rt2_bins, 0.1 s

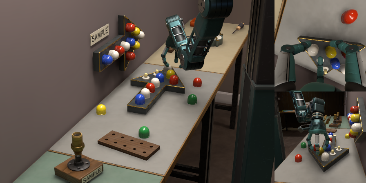R 185 -502 91, -1 -3 -100, 23 97 -3, 60, tips 0 -38 152, 34 20 152, -32 19 152. Base. Camera 331 1646 887, 2 -91 -41, -100 -2 0

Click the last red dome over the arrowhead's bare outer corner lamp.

0 114 137 127 129 128 124 152 128 128 128 128 128 128 128 128 128 128 128 128
